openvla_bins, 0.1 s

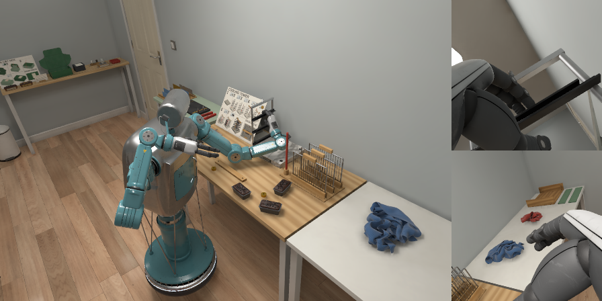R -74 -12 1219, 67 6 74, 68 33 -65, 96, tips 15 -12 123, 21 106 124, 4 106 125. L 246 -208 1966, -42 -37 83, 14 88 46, 39, tips 15 -21 124, 21 -75 125, 4 -75 126. Base. Camera 1871, -8 -85 -52

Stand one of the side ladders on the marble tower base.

128 128 128 128 128 128 255 128 128 128 128 128 128 128 128 128 128 129 128 128 128 128 63 128 128 128 128 128 128 128 128 128 128 128 128
